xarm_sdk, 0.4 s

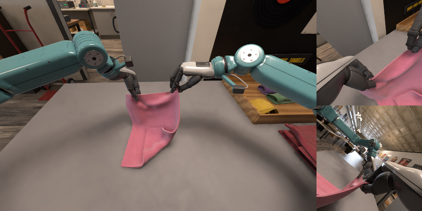R 545 -58 1029, 8 53 -85, 13 84 53, 0, tips 17 40 126, 22 51 126, 7 48 125. L 565 84 982, -20 -29 -94, -98 11 17, 0, tips 15 -37 126, 21 -53 126, 3 -48 126. Base. Head 0 43. Camera 185 0 1285, 73 0 -68, 0 -100 0
right.set_servo_cartesian([545.0, -57.9, 1028.9, 147.9, -0.1, 171.2])
right.set_gripper_position(0)
right.move_thumb(17.4, 39.5, 125.6)
right.move_index(22.0, 51.1, 125.9)
right.move_middle(7.3, 48.0, 125.4)
left.set_servo_cartesian([564.9, 83.8, 981.8, 169.7, -18.0, -93.3])
left.set_gripper_position(0)
left.move_thumb(14.5, -37.5, 125.5)
left.move_index(21.1, -52.5, 126.1)
left.move_middle(3.0, -48.5, 126.3)
base.move(0.0, 0.0, 0.0)
head.move(0.0, 42.9)

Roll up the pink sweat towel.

right.set_servo_cartesian([514.4, -76.5, 1056.5, 144.6, -0.4, 175.8])
right.set_gripper_position(1)
right.move_thumb(18.9, 75.8, 106.7)
right.move_index(18.7, 26.7, 113.3)
right.move_middle(4.8, 37.3, 118.3)
left.set_servo_cartesian([526.2, 75.1, 1030.9, 171.5, -11.1, -90.9])
left.move_thumb(19.1, -74.4, 108.0)
left.move_index(18.7, -28.8, 114.4)
left.move_middle(5.7, -35.2, 118.7)
